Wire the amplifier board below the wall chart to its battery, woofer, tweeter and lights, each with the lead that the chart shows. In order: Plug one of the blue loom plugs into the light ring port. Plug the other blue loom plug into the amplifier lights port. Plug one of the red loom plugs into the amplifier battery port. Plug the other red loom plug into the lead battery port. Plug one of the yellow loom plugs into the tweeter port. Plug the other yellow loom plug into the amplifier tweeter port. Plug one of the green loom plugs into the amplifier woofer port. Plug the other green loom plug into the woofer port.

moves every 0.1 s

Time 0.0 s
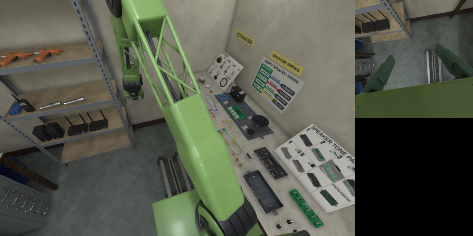C547 R430669446477586545590502543104e475512372

hold
B500500496
B501500487
B502500474
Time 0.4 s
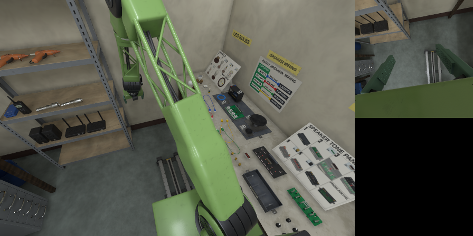C547 R430668446477586545590502543104e475512372

B504500461
B505500450
B505501441
B506501434
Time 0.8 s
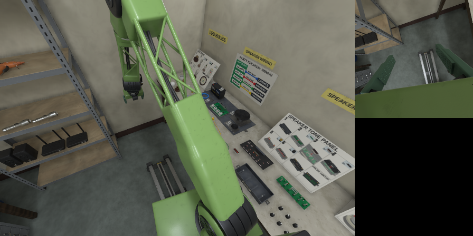C547 R430669446477586545590502543104e473512370

B506501429
B506502427
B506501427
B506501430
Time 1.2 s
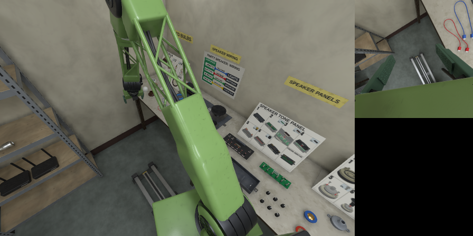C547 R430669446477586545590502543104e472512370

B506503435
B505503443
B504502452
B503501463
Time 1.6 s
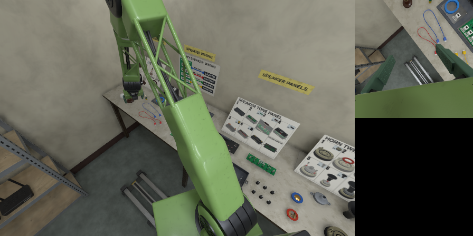C547 R430669446477586545590502543104e475512372

B502501475
B500501488
hold
hold
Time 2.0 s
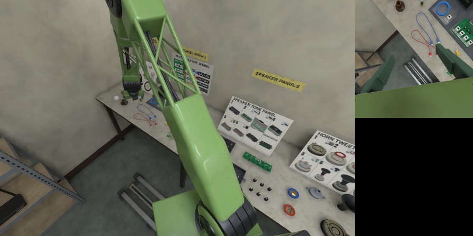C547 R430668446477586545590502543104e475512372

hold
hold
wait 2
R500502500
R500506500e500506500
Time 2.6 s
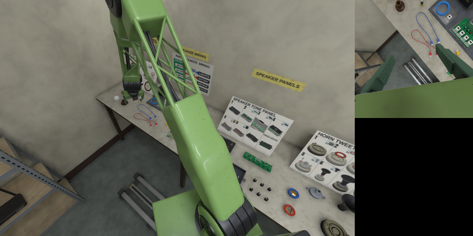C547 R430669446477586545590502543104e475512373

R500512500e500512499
R500516500e501517499
R500520500e500520500
R500525500e498523502
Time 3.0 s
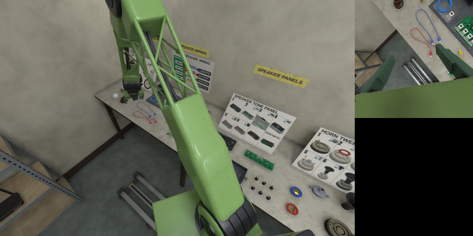C547 R430669446477586545590502543104e475512373

R500526500e498524503
R500522500e499522501
R500519500e500520500
R500520500e500520500
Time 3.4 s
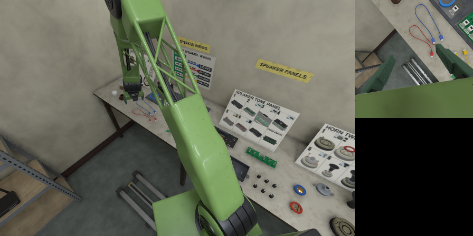C547 R430670446477586545590502543104e475513373

R500521500e500521500
R500521500e500521500
R500519500e501519499
R500519500e501519499
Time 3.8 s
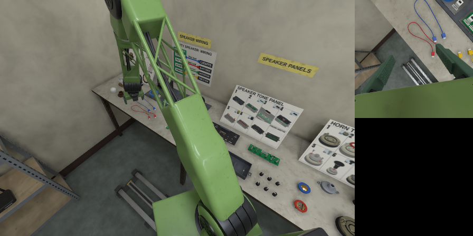C547 R430670446477586545590502543104e475512373

R500520500e500520500
R500520500e500520500
R500520500e500520500
R500520500e500520500
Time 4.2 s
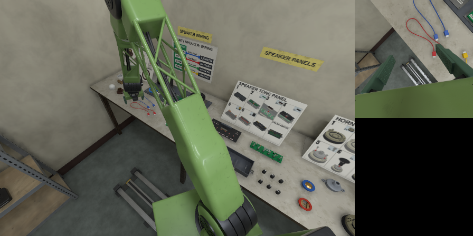C547 R430670446477586545590502543104e475512373

R500520500e500520500
R500520500e500520500
R500519500e500520500
R500518500e501519499
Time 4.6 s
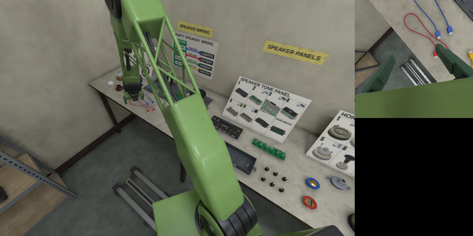C547 R430670446477586545590502543104e475512373

R500515500e502517497
R500510500e502512497
R500505500e501506499
hold
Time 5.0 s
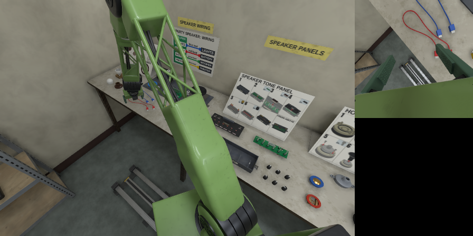C547 R430668446477586545590502543104e475512372

hold
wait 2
R499500500500499499500
R499501501500497499500
R498501501500496498500
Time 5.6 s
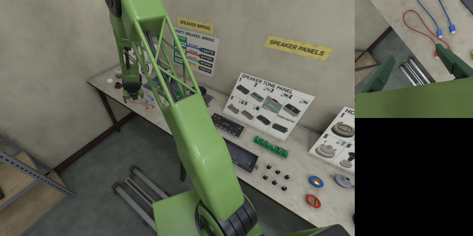C547 R430669446477586544589501545104e475512373

R498501502499495498500
R496501501499494498500
R497501502500493497500
R495501502500491496500
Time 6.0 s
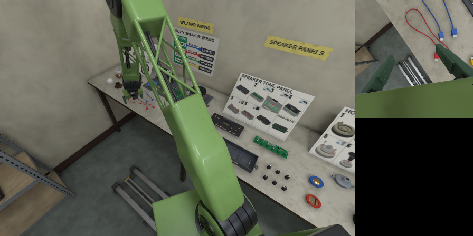C547 R428669447476588542586499551104e475513373

R495501502499490496500
R495502503499489495500
R495501503500488495500
R495501503499488495500
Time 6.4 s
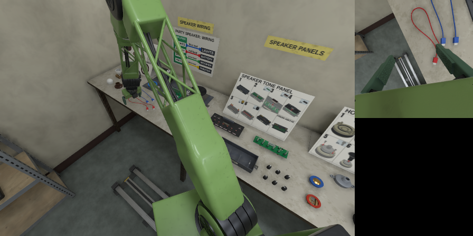C547 R426670448476590537574493567104e475514374

R494501504499486495500
R494501504499485494500
R495501504499484494500
R495501503499483494500
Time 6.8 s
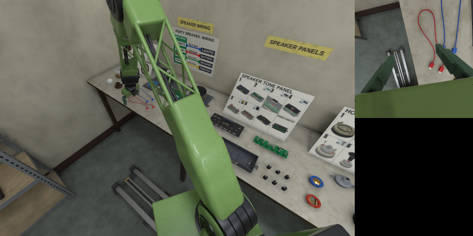C547 R424670450477593530556488582104e474516376

R495500504499482494500
R496500504499481494500
R497499505499480494500
R497499505499480494500
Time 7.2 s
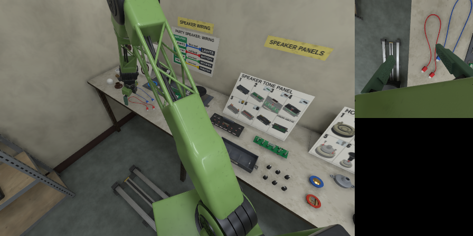C547 R422670452478595522528485595104e474518379

R497499505499479494500
R498499505499478494500
R500498505499478494500
R501497505499477493500
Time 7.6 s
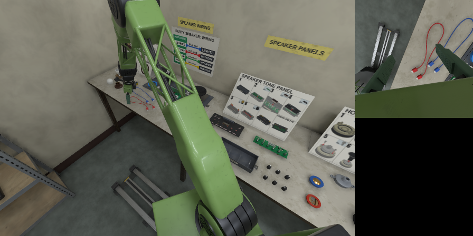C547 R421669454481597513494485599104e474521381

R501496506498476494500
R501496507498476494500
R503495507498477494500
R504495506497476494500
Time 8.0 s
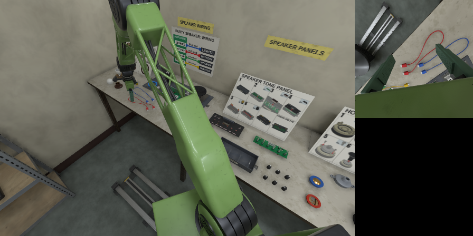C547 R422667457488599505457490590104e473523384

R505495506497476495500
R505494507497476495500
R506492506496476495500
R507492507496476495500
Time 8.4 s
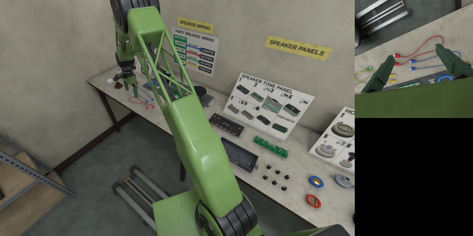C547 R425664459496600496426499567104e473527387

R508492507496476496500
R508491507495476496500
R509491507494477496500
R509490507494478496500
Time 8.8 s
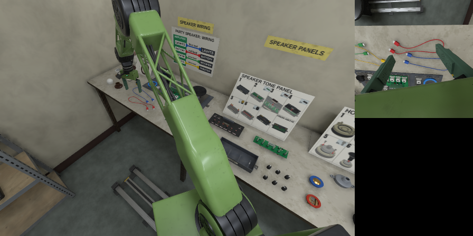C547 R428660463505599488407509535104e473530389

R510489507494478496500
R510489507494478497500
R510489507494479497500
R511488506493480497500
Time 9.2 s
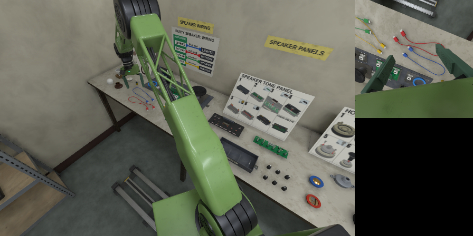C547 R433655466515597483401515501104e473533392

R510488506493481497500
R511488506493482497500
R510487505493483498500
R510487505493484498500
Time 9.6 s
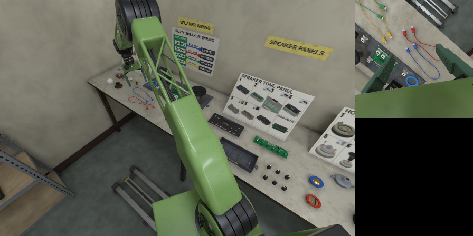C547 R437649468524594477406517471104e473535394

R509488505492485498500
R509489505492485498500
R509489505493486498500
R508488504493487499500
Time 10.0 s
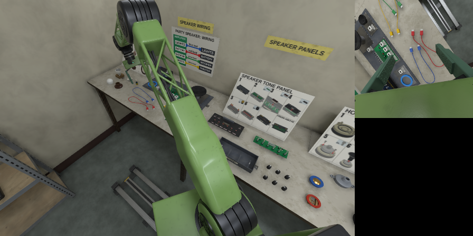C547 R442644471532591473416514448104e473538396

R508488503493488499500
R508489503493489499500
R507490503494490499500
R507491503494492499500
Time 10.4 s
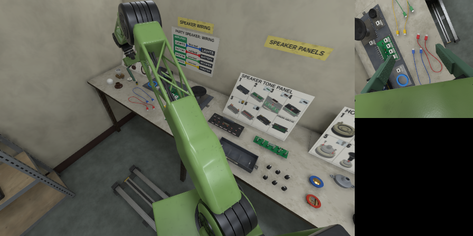C547 R445639472537588470425509435104e473540398

R506491502494492499500
R505492502495493499500
R504493502496494499500
R504494502496495500500
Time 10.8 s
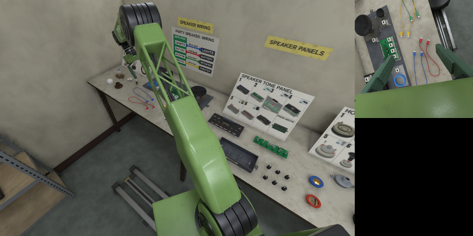C547 R447635473542585468434504425104e473541399

R504495501496496500500
R503496501497496500500
R502497501498497500500
R501497501499498499500
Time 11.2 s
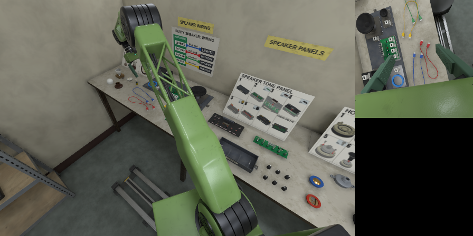C547 R449633473544583466439500421104e473542399

hold
hold
hold
R502509502499501500460
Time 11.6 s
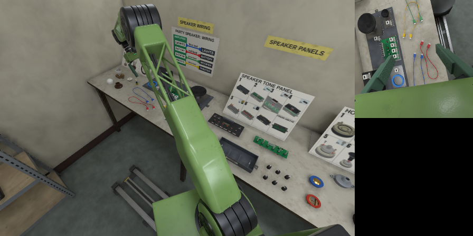C547 R449633474545583466439501421104e473542399

R503519504499502500460
R504530507498505498460
R505536508498508497460
R505544510497510497460
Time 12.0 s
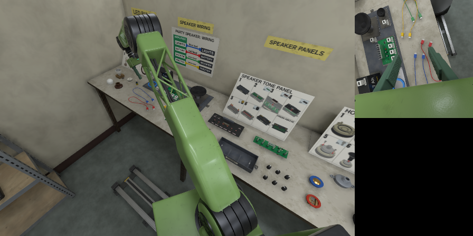C547 R451645476544581461433500425060e473552406

R505545508497510497469
R504547508497510497500
R504547507496511497500
R504546507496511497500
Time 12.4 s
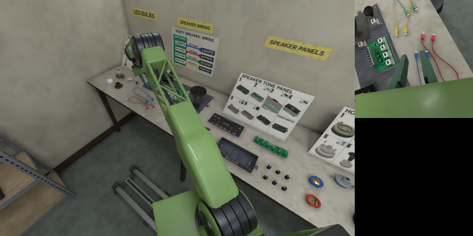C547 R452665480540576450422500437029e473572416

R503544505496510498500
R502537502498507499500
R502529501499504499500
R500517500
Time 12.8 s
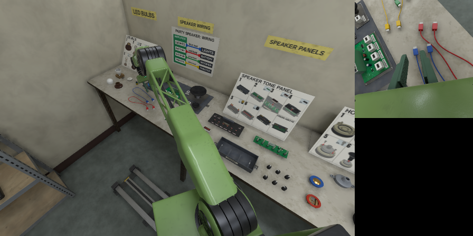C547 R453682482536573442416500446029e474587423

R500511501
R500503500
hold
hold
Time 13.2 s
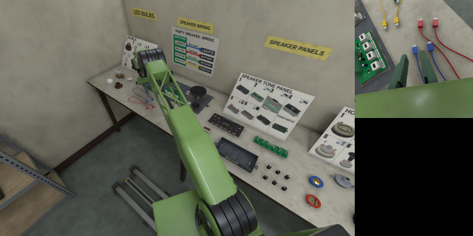C547 R453685482536573442415500447029e474589423

hold
R503505495497500498500
R506510490493501496500
R507514487491502494500
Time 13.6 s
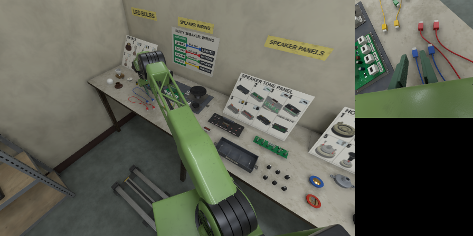C547 R455687479538569438415500447029e474592424

R507515487490501493500
R506515489491501495500
R505515492494501497500
R503510495
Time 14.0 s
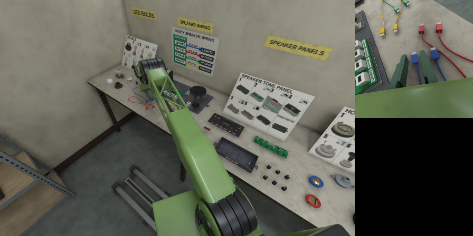C547 R458694474542558430414500449029e473602426

R501508497
hold
hold
R499500500500500500471
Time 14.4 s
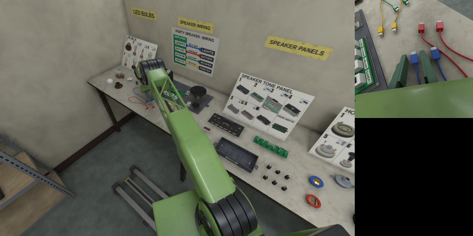C547 R458695474542557430414500449028e473603426

R500500500
hold
hold
hold
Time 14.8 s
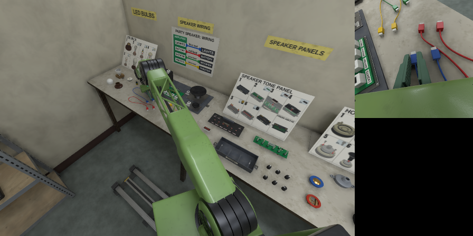C547 R458695474542557430414500449015e473603426

hold
R499491501501501500500
R499482502502502501500
R499480502506505503500
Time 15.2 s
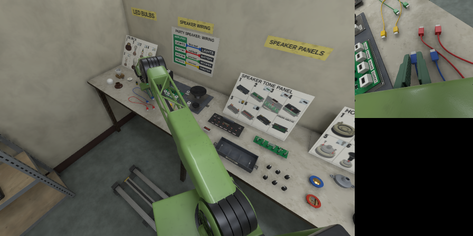C547 R458690474539560430413500451015e474599426

R499484503509508505500
R499485504512510506500
R499487505513511506500
R498488506513511506500
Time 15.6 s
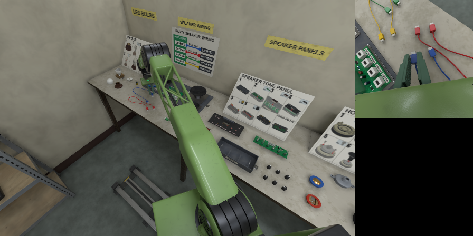C547 R457684476524574437406500465015e480582423

R498488508514510505500
R498489509514510504500
R498489510514511504500
R498491511514511503500
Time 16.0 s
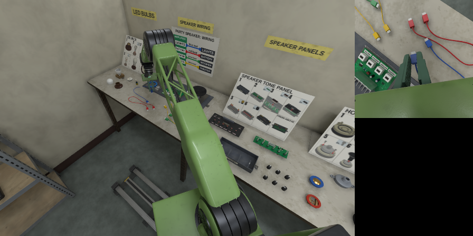C547 R456680480511586450402500479015e485566419

R499491512515510502500
R499492513515510502500
R499493513514511502500
R499495514514511501500
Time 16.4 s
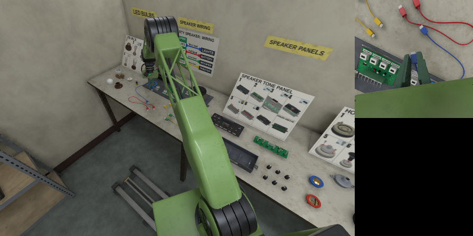C547 R456676486501596471400500497015e489554414

R499496515515510500500
R499496516515510499500
R499498516514511499500
R500501516514511499500
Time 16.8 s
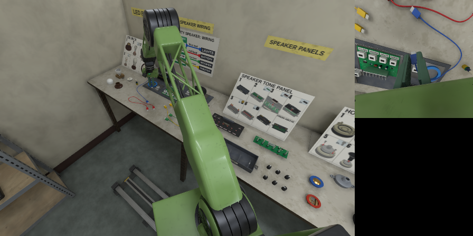C547 R455676493499600492401500514015e490547410

R501501516515510497500
R502502515515510496500
R502504515514510496500
R502504515514510496500
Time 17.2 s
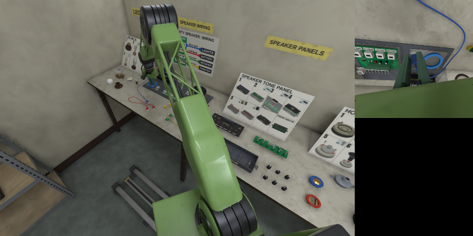C547 R456677500505599514404501530015e488543407

R502505515514511495500
R503506514513511495500
R504507514513510494500
R505508513513510493500
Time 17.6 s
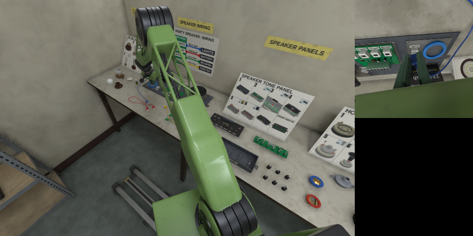C547 R458679506516594531411501545015e484545406

R505508512513511493500
R506509513513511492500
R508509514512510492500
R510510515509507494500
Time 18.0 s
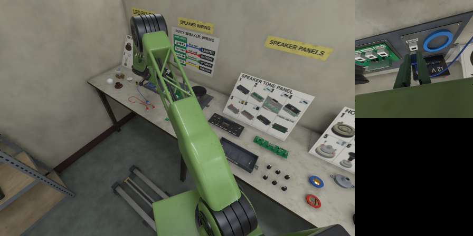C547 R460683511530585543418500557015e478551408

R511511514506504495500
R508508511503502497500
R505504507
R503502504
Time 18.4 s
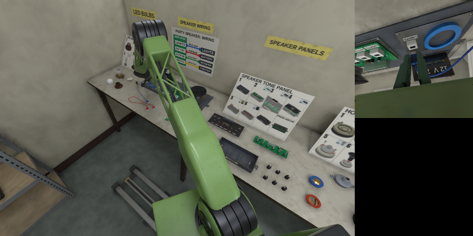C547 R464686516535582546420501560015e477556411

hold
hold
hold
R501503500
R501506500500500501500
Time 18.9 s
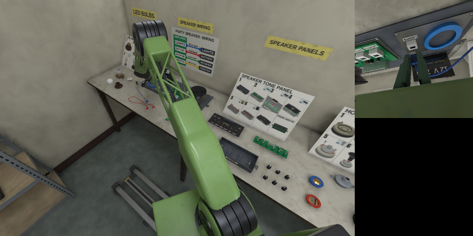C547 R464687517535582546420501560015e478557411

R500507500
R500506500
R500506500
R500507500
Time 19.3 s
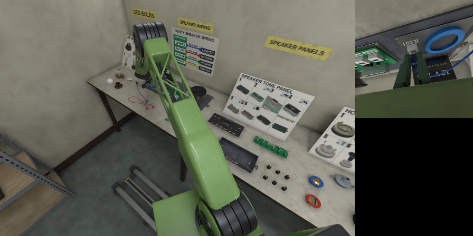C547 R464690517535582546420500560015e477558412

R501509500
R501510500
R501511500
R501512500
